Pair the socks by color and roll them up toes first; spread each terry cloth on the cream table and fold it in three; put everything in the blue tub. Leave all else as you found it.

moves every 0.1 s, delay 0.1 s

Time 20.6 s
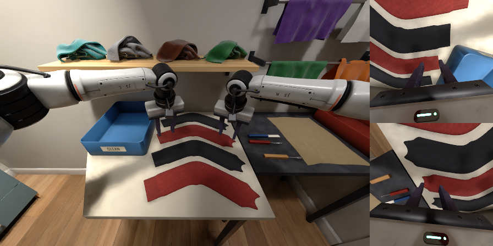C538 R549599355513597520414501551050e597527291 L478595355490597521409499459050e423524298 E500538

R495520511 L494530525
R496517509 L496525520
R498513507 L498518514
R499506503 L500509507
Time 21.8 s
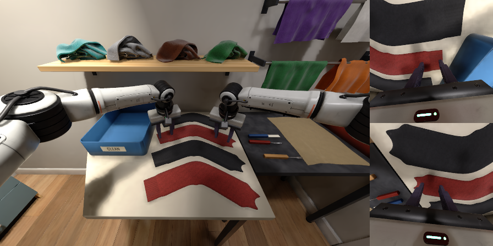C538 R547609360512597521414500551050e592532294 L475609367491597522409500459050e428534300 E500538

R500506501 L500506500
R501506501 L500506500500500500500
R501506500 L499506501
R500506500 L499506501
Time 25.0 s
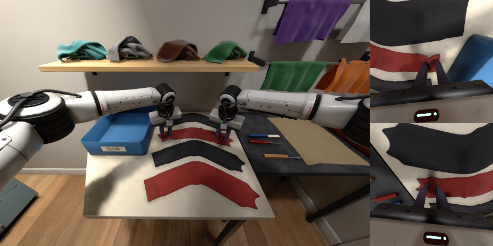C538 R547611361512597521414499551027e592534295 L476611367489597523409500458025e429535301 E500538

L499505500499500500497
R501505499499500500497
R501505500499500500500 L499505500500500500497
R501505500499500500497
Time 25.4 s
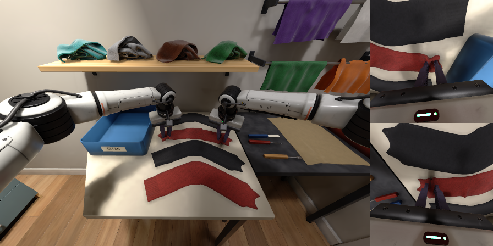C538 R547611361512597521414500551021e592534295 L476611367490597522409500458020e429535301 E500538

L499506500500500500497
R501505500500500500497
R501506500 L499505499499500501497
R501506500499500499497
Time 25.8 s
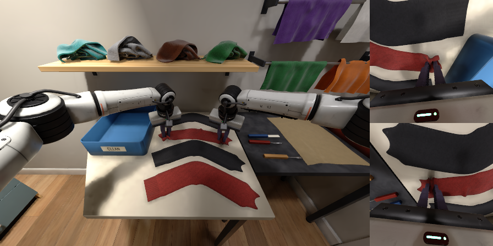C538 R547611361512597521414499551016e592534295 L476611367490597523409501458014e428535301 E500538

L499506500499500500497
R501505499500500500497
R501505499500500500500 L499505500499500500497
R501506500499500500497
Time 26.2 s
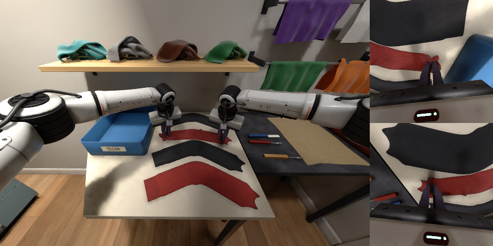C538 R547611361512597522414499551011e592534295 L476611367490597523409500459008e429535301 E500538

hold
R501505499499500499497 L498506500
hold
hold
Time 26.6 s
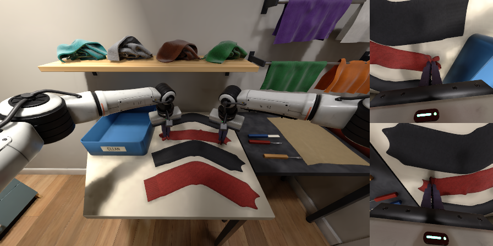C538 R546611361512597521414500551003e591534295 L476611367490597522409500459004e429535301 E500538

L498505500
hold
R501505499500500500508
hold
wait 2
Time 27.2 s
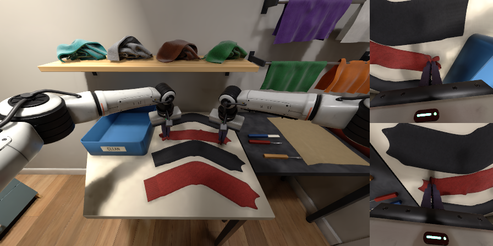C538 R546611361512597522414499551004e592534295 L476611367490597522409500459004e429535301 E500538

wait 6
R500497499499500500504 L500498499500500501497
R499488499498500499500 L501489498
R497476498 L503477496
R495469495499500500500 L505469492499500500504
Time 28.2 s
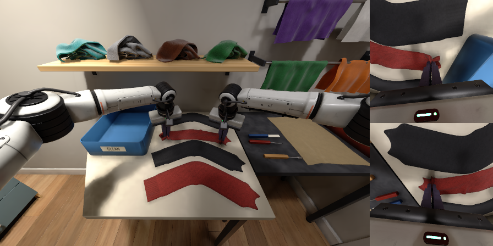C538 R546609360512597521414500551004e591533294 L476609366489597522409500459004e429534300 E500538

R494468489 L506467486
R494470483498500501500 L506470481499500500500
R494472476 L506473475498499499500
R494475471498501501500 L506476471
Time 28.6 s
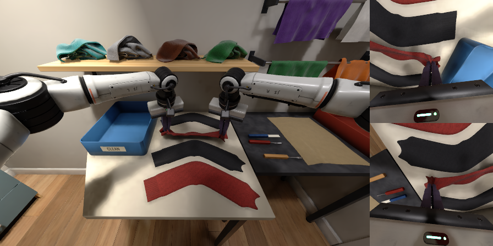C538 R544595355512597519414500551003e592526293 L478595361490597522409500459004e427526299 E500538

R496484468 L504483469498500500500
R498491468498500501500 L503491468497500499500
R498497468497500501500 L501497468497500499500
R499499467497500501500 L500499468497500499500
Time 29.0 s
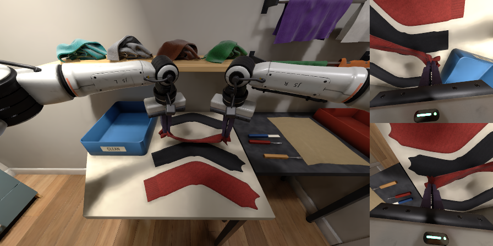C538 R542587342511598518414500551003e598522289 L480588347491598519409500458004e421522297 E500538

R499500466497500501500 L501500466497500499500
R499500464497500501500e512496491 L501500465497500499500
R499500463497500501500 L500501464
R500500463497500501500 L500501464497500499500
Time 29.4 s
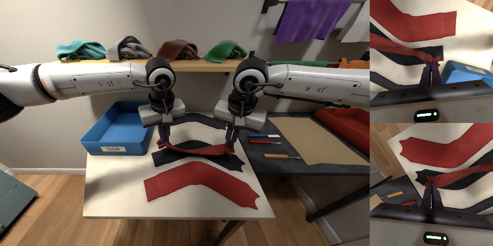C538 R541587327509599514414501551003e603521285 L481587332492598516409500458004e415520295 E500538

R500500470498500501500 L500500470
R499500478498500501500 L500500479
R500500488 L500501489
L500501497499500500500
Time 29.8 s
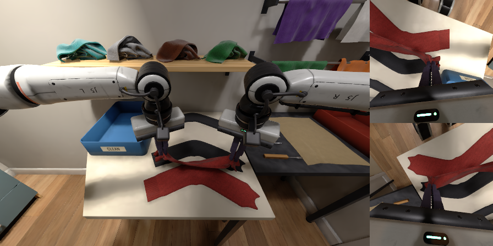C538 R541587313507599512414500551003e608521282 L480587319493599514409500459004e412520294 E500538

L500500500
hold
L500500500
hold
hold
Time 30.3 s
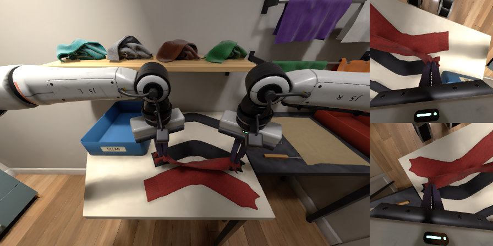C538 R541587312507599511414501551003e608521282 L480587318493599513409499459004e412520294 E500538

R499503499 L500503499
R499507498 L500507498499500499500
R500513496 L500511496e498503500
R500517494499500501500 L500515494498500499500e498504500
R500518492 L500516493498500499500
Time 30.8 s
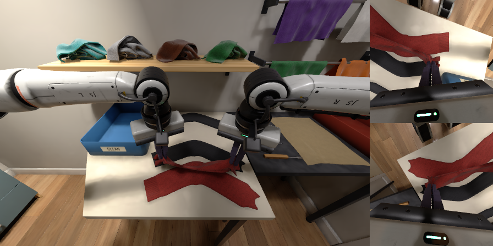C538 R541590311507599511414501551003e608522282 L480590317494599512409500459004e411521294 E500538

R499518492499500501500 L500517492498500499500
R499517491498500501500 L500516491498500499500
R500517490498500502500 L501517490498500498500
R500516489498500502500e505505497 L500517489498500498500
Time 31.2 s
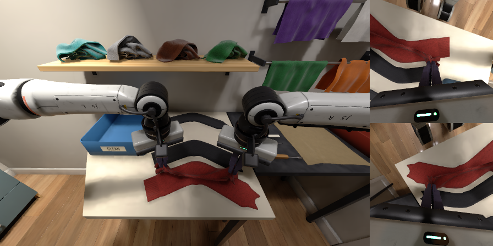C538 R541598308506599509414501551003e609526282 L481597314496600509409500459004e410524294 E500538

R500516488497500501500 L499516488497500499500
R500516488498500501500 L500516488497500499500
R501517489498500501500 L500516489
R501514492 L500514491
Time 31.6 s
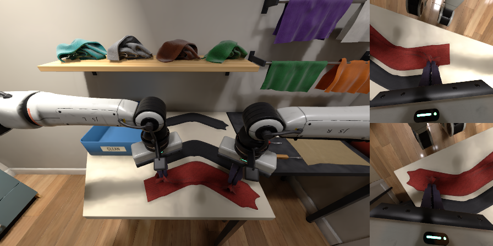C538 R541605303504600506414500551003e611529281 L480605309498600505409500459004e408529294 E500538

R500510495 L499511493
R500506497 L499506496
L500502499499500500500
hold
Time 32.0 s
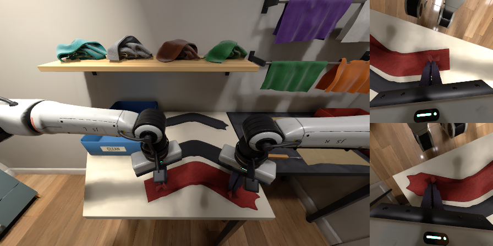C538 R541610300503600504414501551003e612532281 L480610306498600505409500459004e408531294 E500538

hold
hold
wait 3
R502502499498500502540 L497502499498500499540
R505504498496500504540 L495504499496500497540
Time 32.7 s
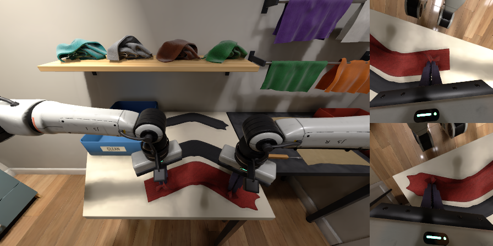C538 R541610300503600504414500551003e612532281 L480610306498600504409500459004e408531294 E500538

R508503497497500503540 L493503498497500498540
R508502496498500501540 L492502497499500500540
R508502494499500500540 L491502496500500500540
R508501493 L492501495500500500528
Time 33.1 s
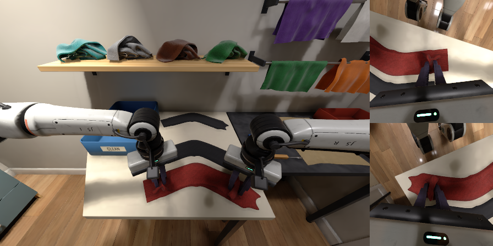C538 R544611299499600500414499551035e616533277 L477611305500600500409500459027e404533292 E500538

R506500495 L495500497
L498500499
hold
hold
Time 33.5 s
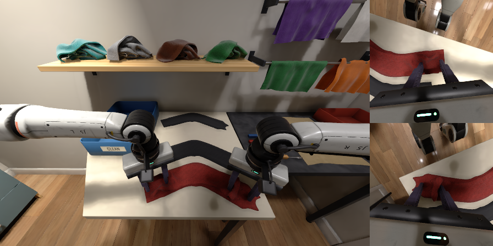C538 R546611297499600500414499551054e618533275 L475611304500600501409500459055e402533291 E500538

hold
hold
R499496500500500499494
R498493500
R496492499500500500494
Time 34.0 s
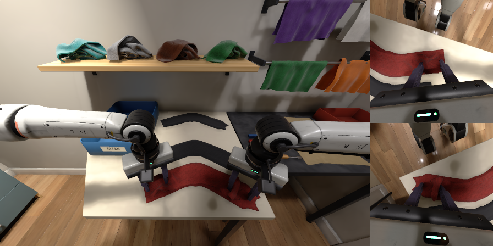C538 R546610297500600500414500551053e618533275 L475611304500600500409500459055e402533291 E500538

R494494498
R490496497500499499494
R487498497
R488499497500500500494
